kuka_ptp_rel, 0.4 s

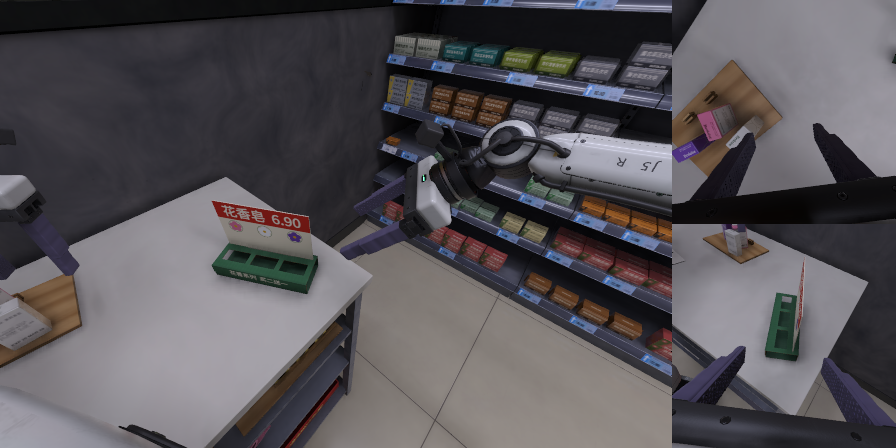R joints 100 19 -104 81 -43 46 -53, 496 108 189, -6 73 -68, 100 9 0, 108. L joints 32 122 -48 106 -71 76 21, 250 594 167, -5 8 -100, 47 -88 -9, 83. Torso joints 402. Base. Head 19 42. Camera 149 27 518, 70 24 -67, 33 -95 0

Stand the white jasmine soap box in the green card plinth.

R: PTP_REL {A1 -0.02, A2 -0.03, A3 0.00, A4 -0.06, A5 0.01, A6 0.02, A7 -0.02}
L: PTP_REL {A1 3.88, A2 2.05, A3 -16.40, A4 -10.74, A5 7.59, A6 -7.51, A7 7.97}
